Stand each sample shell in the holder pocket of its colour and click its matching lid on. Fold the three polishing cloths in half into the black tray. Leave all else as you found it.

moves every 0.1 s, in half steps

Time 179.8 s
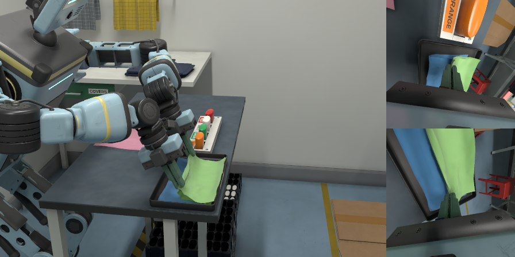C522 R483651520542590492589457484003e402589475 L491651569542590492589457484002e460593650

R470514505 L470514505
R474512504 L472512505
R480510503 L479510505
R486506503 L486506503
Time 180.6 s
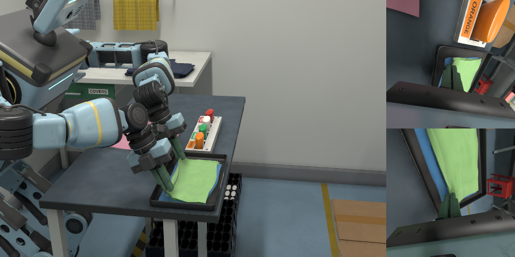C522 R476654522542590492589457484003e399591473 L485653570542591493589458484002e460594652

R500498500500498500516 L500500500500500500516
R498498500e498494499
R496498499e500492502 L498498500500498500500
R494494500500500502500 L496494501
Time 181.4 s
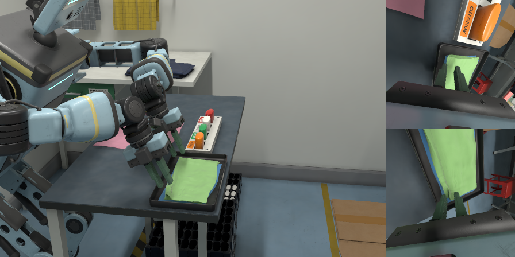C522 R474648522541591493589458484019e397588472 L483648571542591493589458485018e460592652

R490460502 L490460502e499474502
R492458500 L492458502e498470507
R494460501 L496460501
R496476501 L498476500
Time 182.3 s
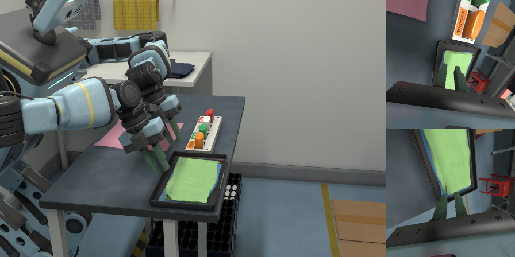C522 R472640523541591493589458484019e396584472 L481640572541591493590458484018e460586654

R484504549502500508500 L484504549501502506500
R479504563502500510504 L481504563502502510504
R473506575502502510500 L475506574501500512500
R469506582501502512503 L473506581501500512503e502500574
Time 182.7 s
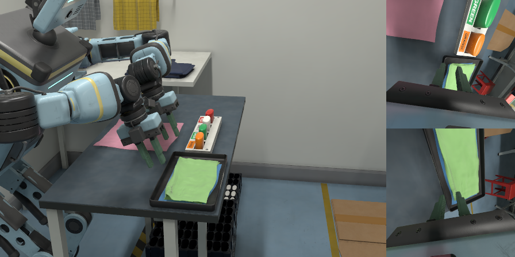C522 R468641536536593494592464483026e403583477 L477641584535593493592464483026e461587666

R468506586501500512500e552486545 L471506583503502512500e498498581
R468506586503500512503e551484547 L471504583503502514503e494500576
R469504584503500514500e549486549 L471504583503500514500e490504577
R467506584503500514504 L471506583503500514504e486506578
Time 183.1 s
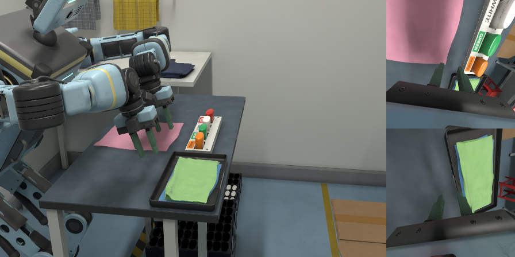C522 R461642552528596495594471482032e414580487 L471642600528596494594472482032e460587683

R469506584503502512500 L471506583503502512500e481502581
R467506584503502512503 L473504583503502512503
R468506586503500514500 L474504585503500514500
R468506586503500514504 L472506585503500514503
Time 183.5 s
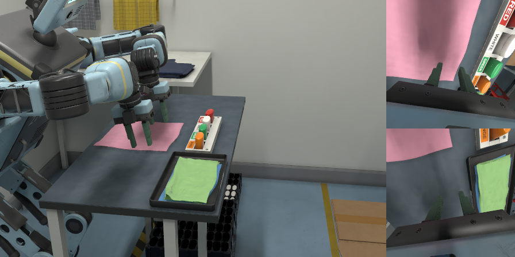C522 R454643572518598497597482481039e424579500 L465643620518598496596482481039e455589700

R469506584503502512500 L471506583503500512500
R469506582503502512503 L471506581503502512504
R469504584503500512500e532502570 L471506581503502514500
R469504584503500512503e527500576 L473504581503500514503
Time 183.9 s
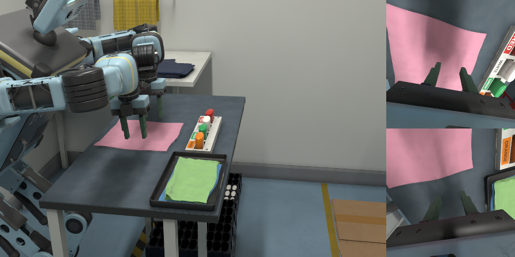C522 R448644587510599498597490480046e432580515 L459644636510599498597489480046e446591717

R470506578503500512500 L476504576503500512500
R471506567503500512500 L476504570502502510500e449506558
R481500554502500508500 L482500552502502508500
R487502538501500506500 L486502536503500505500
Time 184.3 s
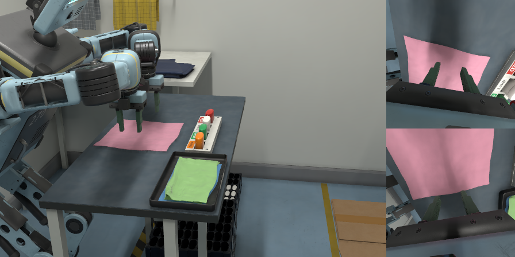C522 R441645605501600499598498480049e436581528 L454645653502600499598498479049e435592729

R495502520 L493502520
R497500505 L500500506500500502500
hold
hold
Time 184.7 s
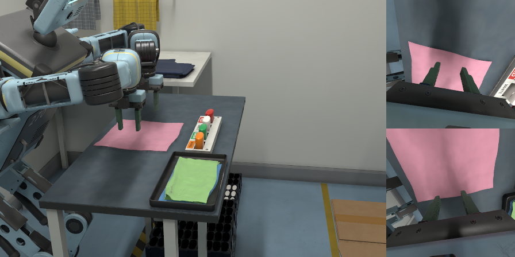C522 R440645607500600500598500480049e437582531 L453645655500600500598500479049e433592731

R502512500 L500514498
R503526497 L500526498
R503542497500502500500 L501540496
R503550495 L503548495
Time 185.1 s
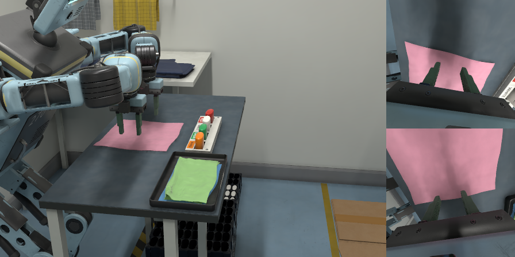C522 R441650607500600500598500479049e437585531 L453650655500600500598500479049e434594730

R503546497 L501544496
R503532497 L500532498
R500516498 L500516500
L500506500
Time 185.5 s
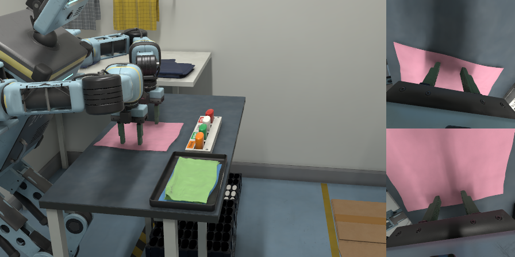C522 R441657606500600500598500479049e438589530 L453657655500600500598500479049e435597730

R500500500
hold
hold
R500502500 L500502500
R500506500 L500504500
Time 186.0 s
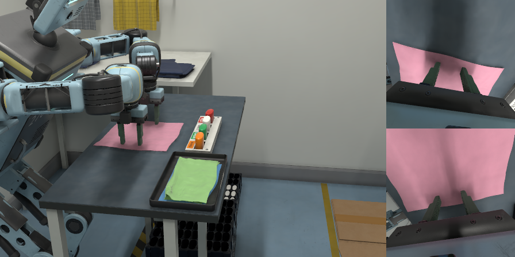C522 R441657606500600500598500479049e438589530 L453657655500600500598500479049e435598730

R500508500 L500506500
R500506500
R500506500 L500504500
R500506500 L500506500
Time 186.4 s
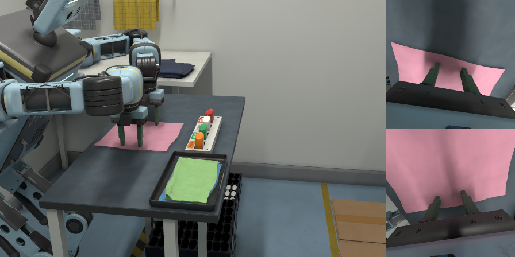C522 R441659606500600500598500479049e438590530 L453658655500600500598500479049e435598730

R500506500 L500506500
R500506500500500500495 L500506500500498500495
hold
hold
